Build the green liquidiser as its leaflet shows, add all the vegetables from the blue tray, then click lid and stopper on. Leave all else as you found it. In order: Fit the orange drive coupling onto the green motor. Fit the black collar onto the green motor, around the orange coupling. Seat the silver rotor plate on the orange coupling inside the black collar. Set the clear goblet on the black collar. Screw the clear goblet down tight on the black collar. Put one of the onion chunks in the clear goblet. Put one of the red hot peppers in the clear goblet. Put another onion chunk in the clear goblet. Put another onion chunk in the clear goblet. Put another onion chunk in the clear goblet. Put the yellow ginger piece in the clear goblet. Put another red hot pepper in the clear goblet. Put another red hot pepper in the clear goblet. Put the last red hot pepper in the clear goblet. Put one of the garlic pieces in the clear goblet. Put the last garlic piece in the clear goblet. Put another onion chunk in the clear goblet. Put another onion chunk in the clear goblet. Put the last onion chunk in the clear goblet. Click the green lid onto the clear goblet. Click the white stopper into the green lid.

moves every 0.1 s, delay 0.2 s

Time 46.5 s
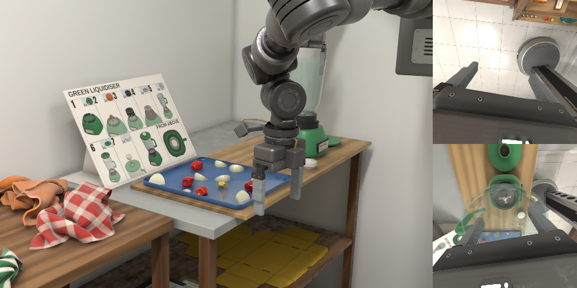C515 R569561698500600500589500455094e616466728 L527600509499600500568501573110e528500457

R500500500500554500500
R500500500500553500500e501501501
R500500500500554500500
R500500500500554500500
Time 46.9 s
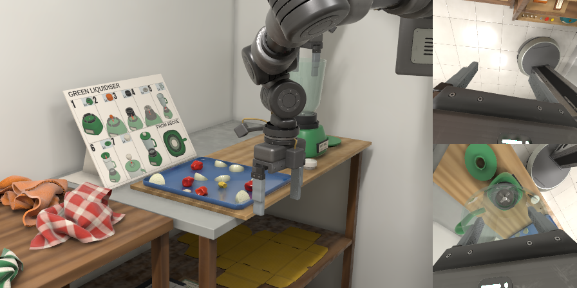C515 R569561698500600500536500407095e616468728 L527600509499600500568501573110e528500457

R500500499500554500500e500502501
R500500499500554500500
R500500499500554500500e501500501
R500500499500554500500
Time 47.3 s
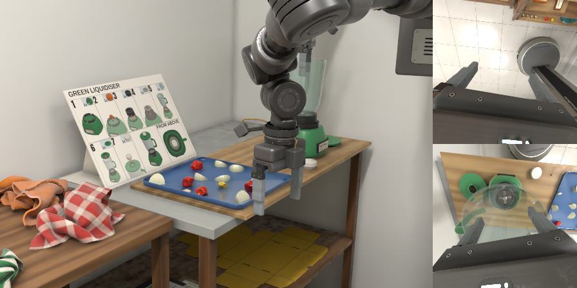C515 R569561699500600500461500408095e616469728 L527600509499600500568501573110e528500457

R500500499500554500500
R500500499500553500500e501501501
R500500499499553501500
R500500499499554501500
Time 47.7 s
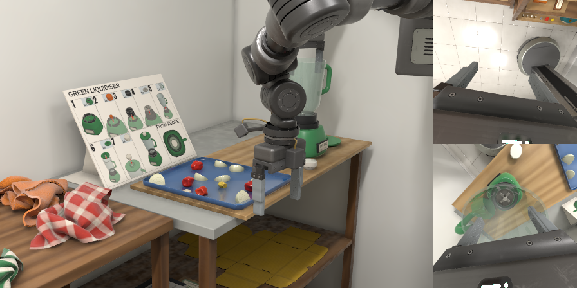C515 R569561699500600501408500460095e616469728 L527600509499600500568501573110e527500457

R500500499500554500500e500502501
R499500499500554500500
R499500500500554501500
R500500500499554501500e503501501
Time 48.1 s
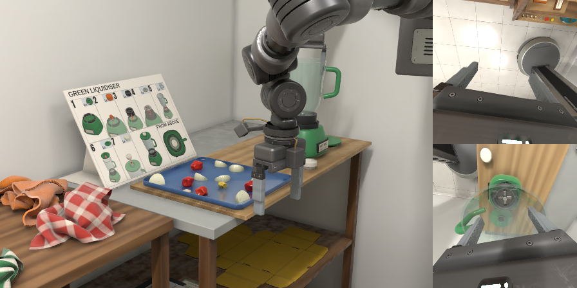C515 R569561698500600501406500534095e616470729 L527600509499600500568501573110e528500457

R500500500499552501500
R499500500500543500500
R499500499500532500500
R499500499500517500500
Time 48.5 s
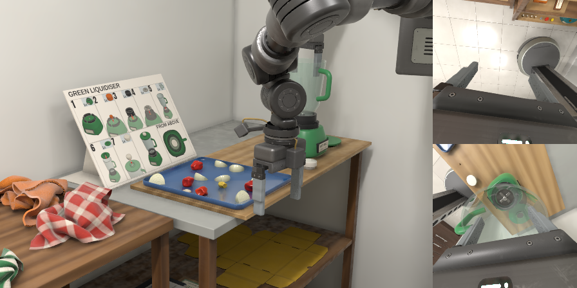C515 R569562699500600500454500589095e617471729 L527600509499600500568501573110e527500457

R500500500
hold
R500500500500500501490
hold
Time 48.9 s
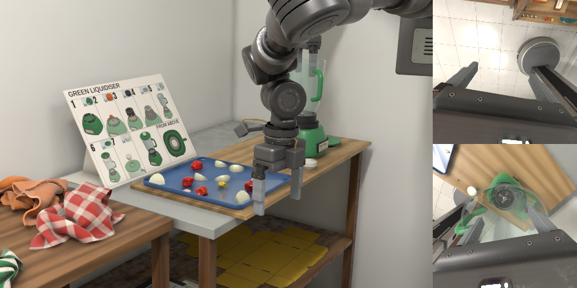C515 R569562699500600500474500597095e616471729 L527600509499600500568501573110e527500457

hold
hold
hold
hold
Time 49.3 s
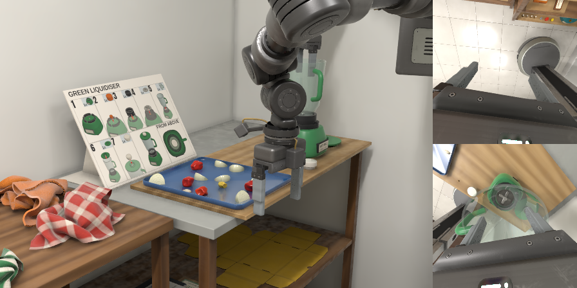C515 R569562698500600500474500597085e617471729 L527600509499600500568501573110e527500457

R501500500500498500500
R501500500500489500500
R500500500500478500500
R500500500500464500500e500496499
